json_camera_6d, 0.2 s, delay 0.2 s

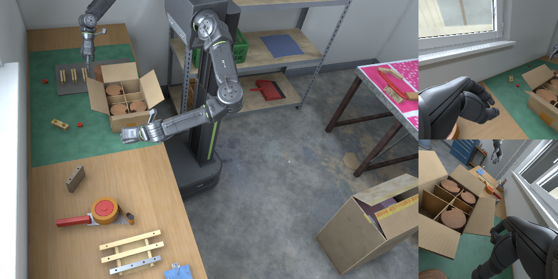R -601 -398 1689, -12 64 76, 7 77 -63, 57, tips 9 -3 104, 17 35 53, 3 98 104, -9 32 50, -18 32 45. L -319 -25 1330, -20 8 98, 98 -4 20, 7, tips 17 -29 105, 18 -49 105, 3 -49 105, -11 -50 102, -23 -57 92. Base. Camera 1336, 12 -64 -76
{"right": {"position": [-0.601, -0.398, 1.689], "rotation": [0.990, 0.022, 0.138, 0.071, 0.769, -0.635], "gripper": 0.057, "thumb": [0.009, -0.003, 0.104], "index": [0.017, 0.035, 0.053], "middle": [0.003, 0.098, 0.104], "ring": [-0.009, 0.032, 0.050], "little": [-0.018, 0.032, 0.045]}, "left": {"position": [-0.319, -0.025, 1.330], "rotation": [-0.056, -0.996, 0.070, 0.979, -0.041, 0.199], "gripper": 0.007, "thumb": [0.017, -0.029, 0.105], "index": [0.018, -0.049, 0.105], "middle": [0.003, -0.049, 0.105], "ring": [-0.011, -0.050, 0.102], "little": [-0.023, -0.057, 0.092]}, "base": [0.000, 0.000, 0.000]}

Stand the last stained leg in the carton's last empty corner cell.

{"right": {"position": [-0.607, -0.446, 1.760], "rotation": [0.977, 0.210, -0.024, -0.175, 0.739, -0.651], "gripper": 0.057, "thumb": [0.009, -0.003, 0.104], "index": [0.017, 0.035, 0.054], "middle": [0.002, 0.098, 0.104], "ring": [-0.008, 0.031, 0.050], "little": [-0.017, 0.031, 0.046]}, "left": {"position": [-0.319, -0.026, 1.330], "rotation": [-0.056, -0.996, 0.070, 0.979, -0.041, 0.199], "gripper": 0.008, "thumb": [0.017, -0.029, 0.105], "index": [0.018, -0.049, 0.105], "middle": [0.003, -0.049, 0.105], "ring": [-0.011, -0.050, 0.102], "little": [-0.023, -0.057, 0.092]}, "base": [0.000, 0.000, 0.000]}
